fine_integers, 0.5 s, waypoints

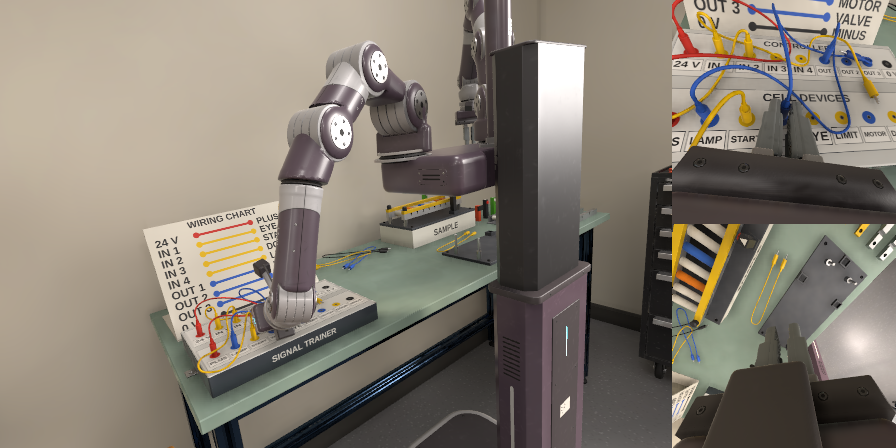R 298 -399 1180, 1 0 -100, -70 -71 -1, 13. L 140 526 895, 84 -15 -52, -18 -98 -1, 11. Base. Camera -532 777 1240, 82 -54 -22, -57 -82 -12
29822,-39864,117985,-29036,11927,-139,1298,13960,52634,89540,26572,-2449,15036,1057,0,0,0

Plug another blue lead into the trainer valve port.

29835,-39854,117979,-29030,11924,-128,1298,13989,52576,88154,26638,-2435,14951,0,15,-8,-1
